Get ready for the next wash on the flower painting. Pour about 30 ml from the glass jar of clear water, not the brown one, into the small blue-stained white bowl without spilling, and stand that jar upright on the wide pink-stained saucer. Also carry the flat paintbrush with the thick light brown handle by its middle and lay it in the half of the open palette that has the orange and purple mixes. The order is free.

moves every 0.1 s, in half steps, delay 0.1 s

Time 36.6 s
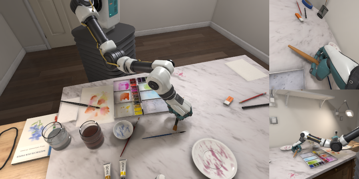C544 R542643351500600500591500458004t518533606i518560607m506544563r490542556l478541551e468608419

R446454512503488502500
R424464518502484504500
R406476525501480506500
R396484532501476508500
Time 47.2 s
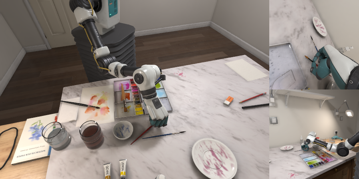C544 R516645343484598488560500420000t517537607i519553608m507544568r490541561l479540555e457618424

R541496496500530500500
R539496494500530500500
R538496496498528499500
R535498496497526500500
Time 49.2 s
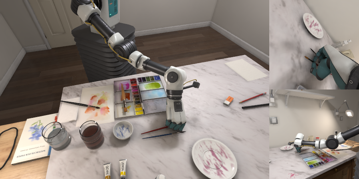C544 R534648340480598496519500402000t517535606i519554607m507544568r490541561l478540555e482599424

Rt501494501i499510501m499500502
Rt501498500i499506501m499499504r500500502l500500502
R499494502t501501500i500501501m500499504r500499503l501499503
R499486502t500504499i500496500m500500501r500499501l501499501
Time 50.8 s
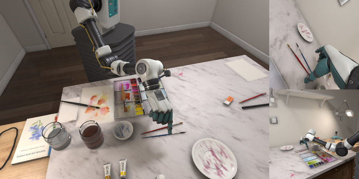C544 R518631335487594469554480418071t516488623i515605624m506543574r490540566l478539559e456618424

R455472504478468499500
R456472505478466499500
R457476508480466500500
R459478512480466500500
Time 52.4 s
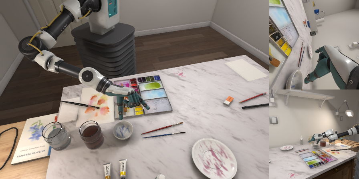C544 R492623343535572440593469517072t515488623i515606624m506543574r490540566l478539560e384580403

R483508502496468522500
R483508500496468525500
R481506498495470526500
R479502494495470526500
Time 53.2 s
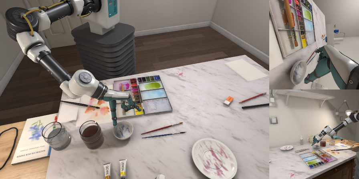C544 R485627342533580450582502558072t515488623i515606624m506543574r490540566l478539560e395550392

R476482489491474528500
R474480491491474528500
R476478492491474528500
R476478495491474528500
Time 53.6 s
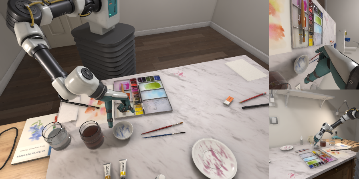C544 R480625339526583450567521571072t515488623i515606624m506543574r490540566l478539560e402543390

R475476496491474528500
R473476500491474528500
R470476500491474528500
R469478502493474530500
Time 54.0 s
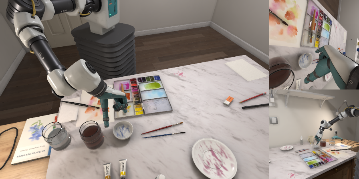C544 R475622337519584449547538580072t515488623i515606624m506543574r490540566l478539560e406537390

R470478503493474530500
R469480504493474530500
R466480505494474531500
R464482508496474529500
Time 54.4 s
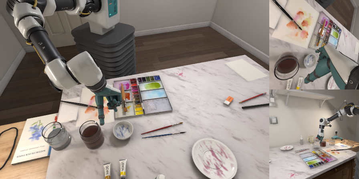C544 R468618337511584447523549584072t515488623i515606624m506543574r490540566l478539560e410532390

R464484508496474529500
R463486510497474530500
R461486508497474530500
R461488508497474530500
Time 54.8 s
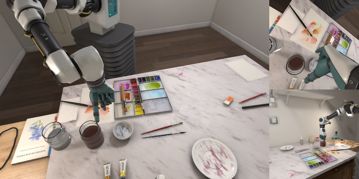C544 R461616338504584446496554584072t515488623i515606624m506543574r490540566l478539560e412529391

R458490509497474530500
R458490509499476532500
R458490509499476532500
R460490507499474532500
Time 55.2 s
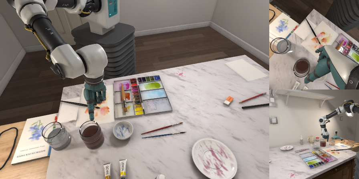C544 R452614339496583445470552580072t515488623i515606624m506543574r490540566l478539560e413527391

R458492506500474530500
R457492508500476530500
R457494508499476532500
R460496507500476533500
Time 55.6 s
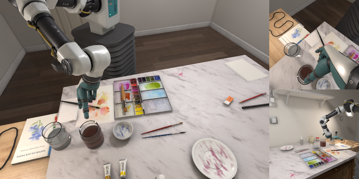C544 R444613339489581443446543572072t515488623i515606624m506543574r490540566l478539560e414526392

R458498506500476533500
R459502504502476531500
R458504506500476530500
R458506506502476531500
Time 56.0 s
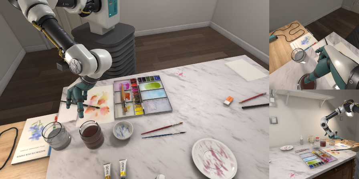C544 R436613340482578441428531562072t515488623i515606624m506543574r490540566l478539560e414526391

R461508506502478531500
R464508505500478530500
R468506506500480527500
R474504505500482523500
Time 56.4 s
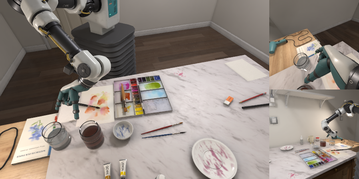C544 R427615340475574437413511547072t515488623i515606624m506543574r490540566l478539560e414528391

R480502503501488516500
R490500503500494507500
hold
hold
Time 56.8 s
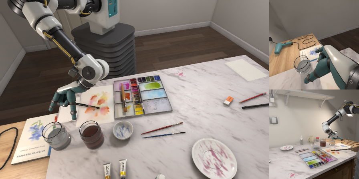C544 R423616340473571435408500539072t515488623i515606624m506543574r490540566l478539560e413530390

hold
Rm500500501
Ri502500500m499501511r500499505l501499501
Ri504500500m498512532r499501525l502497513
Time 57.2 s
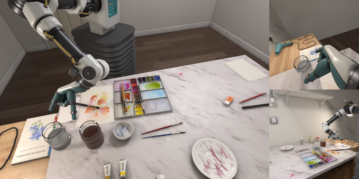C544 R423616340473571435408500539071t515488623i515605624m506543575r490540567l478539560e413530390

Ri505501500m498542546r496527549l499509538
Ri504501500m499554537r496560547l493542546
Rm500543515r498559526l491562527
Rm500525501r501533505l492551504
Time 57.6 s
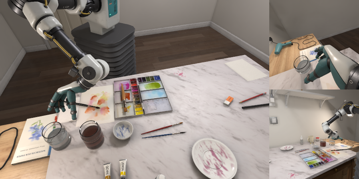C544 R423616340473571435408500539095t515488623i521606624m504589626r486581623l475563608e413530390

Rm500512499r501514498l499525494
Rr500508499l501510495
R498500499
R495506494
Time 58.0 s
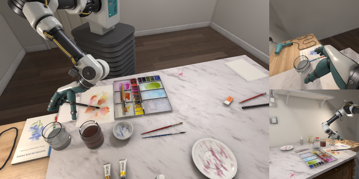C544 R423616340473571435408500539096t516488623i521606624m504606625r487605622l471602604e413530390

R492516484
R486528475
R484538465
R481544458
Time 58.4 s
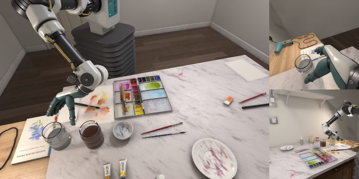C544 R421621336473571435408500539096t516488623i521606624m504606625r487607622l472604602e417531389

R483542460
R484536465
R486528475
R492518481
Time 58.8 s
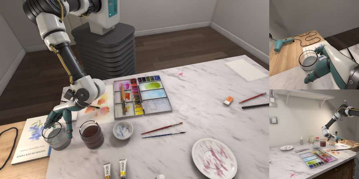C544 R418629328472571435408500539096t516488623i521606624m504606625r487607622l472604602e425536387

R496510489
R497500498
hold
hold
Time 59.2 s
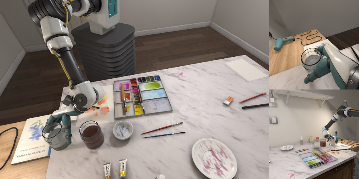C544 R417633325473571435408500539096t516488623i521606624m504606625r487607622l472604602e428539387

Rt499504501i500490501m500495500r500495500l500497502
hold
Rt500508501i500493501m500495500
Ri500494500m500495500r500496499l500498501
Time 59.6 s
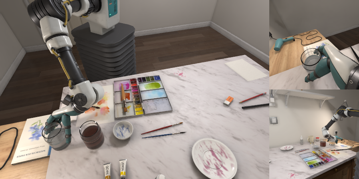C544 R417633325473571435408500539093t515492624i521597625m504602625r487603622l472602604e428539387

Rt500505500i500494500m500495500l500497502
Rt500504500i500495500m500495500r500496500
Rt500505500i500499500m500495500r500494500l501497501
R500496503t500505500m500495500r500494500l501495502
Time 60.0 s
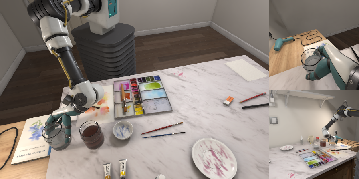C544 R417633325473571435408500539080t515499624i521592625m504596625r487598621l472598606e427539387

Rt500505500m500495500r500495500l500495502
Rt500505500m500495500r500494500l499494502
Rt499500500i500498500m500499500r500493500l499496501
Rt500516500i500490501m500496500
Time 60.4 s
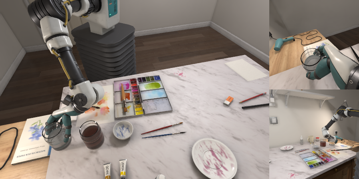C544 R417633325473571435408500539074t515503624i521592625m504591625r487590621l473587610e428539387

Rt502533497i499482500m500492500
Rt503545492i499476499m500488499r500494500
Rm500488499r501493500
Rt503544491i499475498m500486499l500503499
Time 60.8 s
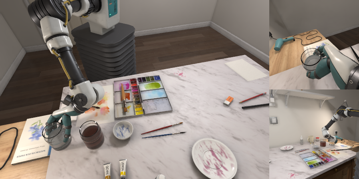C544 R417633325473571435408500539070t515506625i521590625m504591625r487587621l473584611e428539387

hold
hold
hold
hold
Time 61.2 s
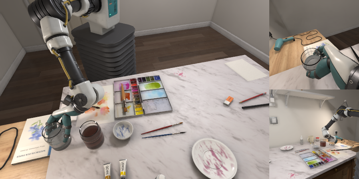C544 R417633325473571435408500539069t516506625i521590625m504590625r487586621l474583611e428539387

R498488503
R498478503
R499462502
R500448503t501543490m501486498
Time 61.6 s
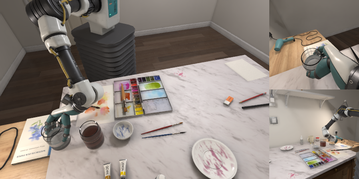C544 R416632325473571435408500539069t516506625i521590625m503591625r487586622l474583611e426538387

R506430502499498502500
R514416501500494500500
R523406500500490500500
R533400500500486500500
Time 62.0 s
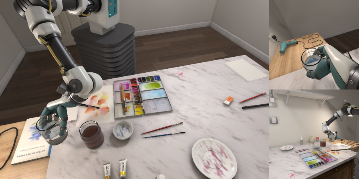C544 R418620325474571435407500537069t515506625i521590625m504591625r487587622l474583611e418533389

R548402506499482502500
R560406513497476500500
R575418524497470500500
R583428532498468499500
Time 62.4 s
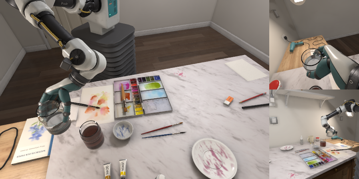C544 R429599326484571431403500523069t515506625i521590625m504591625r487587622l474584611e412525392

R590440540500466500500
R592446544500464500500
R594452551500462500500
R592454551498462499500
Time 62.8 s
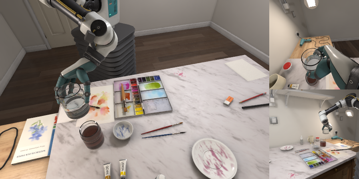C544 R449588333501571429400500498069t515506625i521590625m504591625r487587622l474584611e416513397

R588456553498462499500
R582458551500464500500
R570462547500468500500
R554470538500474500500
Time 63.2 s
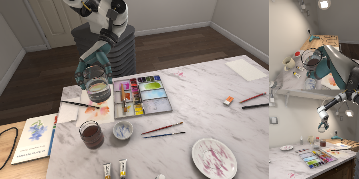C544 R467580343519571432404500473069t515506625i521590625m504591625r487587622l474584611e425500405

R530482523501484498500
hold
hold
hold
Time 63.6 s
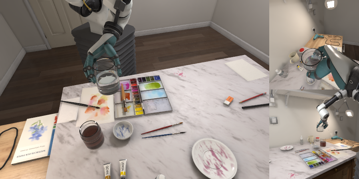C544 R472578347526571434407500464069t515506625i521590625m504591625r487587622l474584611e428495409

hold
R502496504
R502508504499500502500e501516496
R500522503e499532492
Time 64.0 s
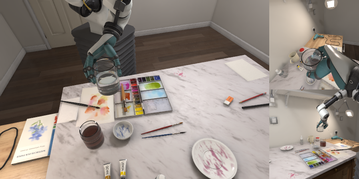C544 R473578347526571434407500464069t515506625i521590625m504591625r487587622l473584611e429495409

R500538503e494548488
R500544500500500500500e492554487
R500552503e495558484
R499548504e494558485
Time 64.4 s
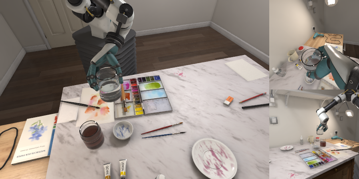C544 R473588346525571434407500464069t515506625i521590625m504591625r487587622l473585610e429503407

R499542504500500500500e491556486
R500534503e487554488
R499536504e487556488
R499538504e487558488
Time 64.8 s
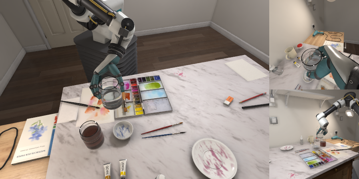C544 R473598347525571435407500464069t515506625i521590625m504591625r487587622l473585610e428514405

R500536503e485558486
R499536502e484560488
R498536503e485562486
R498532503e482560487
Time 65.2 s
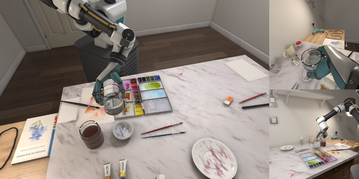C544 R473607346525571435407500464069t515506625i521590625m504591625r487587622l473585610e426525403

R499530504e483560490
R499532504e482564487
R499534504e480568487
R499530504e475572486
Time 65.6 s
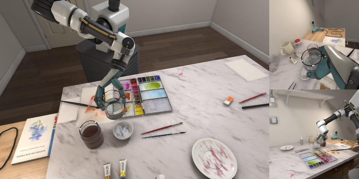C544 R473614347525571435407500464069t515506625i521590625m504591625r487587622l473585610e422537401

R498522503e470576490
R496510505498500499500e469566492
Re479538494
hold
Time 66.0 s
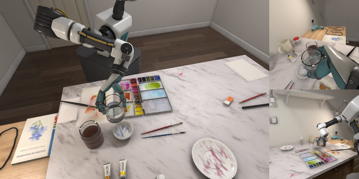C544 R473619347525571435407500464069t515506625i521590625m504591625r487587622l473585610e416551399

R498494506
R499498504
hold
hold
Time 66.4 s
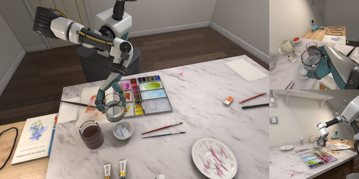C544 R472619347525571434407500464069t515506625i521590625m504591625r487587622l473585610e415552399

R500496503502500501500
R499496502505498504500
R497498500512496507500
R496500499517492510500
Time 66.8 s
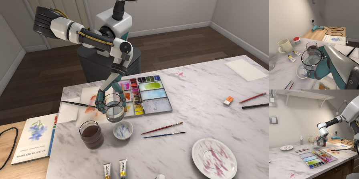C544 R472619347525573436407499463069t515506625i521590625m504591625r487587622l473585610e415552399

R494500498524488515500
R492500497528486519500
R491500496530484520500
R491502496529482522500
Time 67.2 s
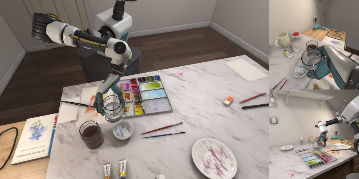C544 R471620346521585452411496455069t515506625i521590625m504591625r487587622l473585610e412556398

R492504494529480522500
R493506492528482523500
R496508492528482523500
R499508492526484525500
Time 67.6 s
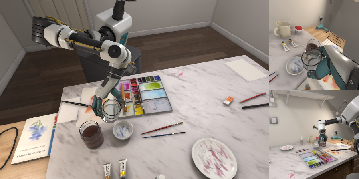C544 R469623345511596473418493443069t515506625i521590625m504591625r487587622l473585610e411558396

R499506494523488522500
R501504496518492519500
R501502498510496513500
R500498500505498506500
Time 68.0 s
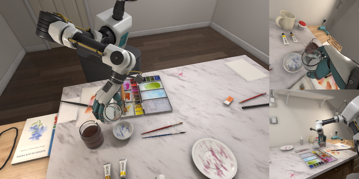C544 R469626344498599488424491436069t515506625i521590625m504591625r487587622l473585610e418554396

hold
R499494504
hold
hold
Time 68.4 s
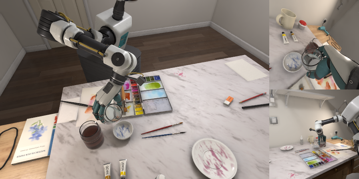C544 R469626344497599489425491435069t515506625i521590625m504591625r487587622l473585610e420554396

R499492504504502501500
R500492507509504504500
R502498504514504511500
R504504501515500516500
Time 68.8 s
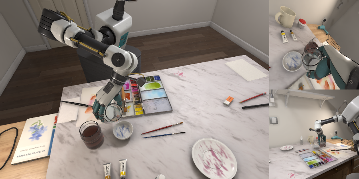C544 R469626345495600494424492436069t515506625i521590625m504591625r487587622l473585610e421553396

R505506496515500516500t503547488i499472497m500483498l499497499
R504506498514500515500
R503502500512500514500
R502498501513500512500
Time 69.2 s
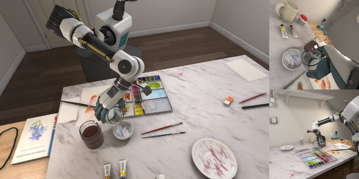C544 R469628344483599504425490435069t516506625i521590625m503590625r487586622l472582610e431551395

R502496501512500511500
R500498503508500509500
R500498503507500508500t502548488i499471497m501482498l500499500
R500496503505500506500
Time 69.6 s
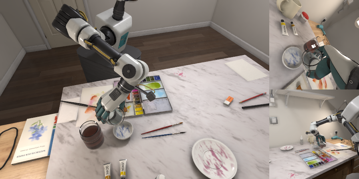C544 R469629344476596511425489434069t516506625i521590625m503590625r487586622l472582609e437551395

R500496500505500506500
R500496500504500505500
R499496502504500505500
R500494503505500504500
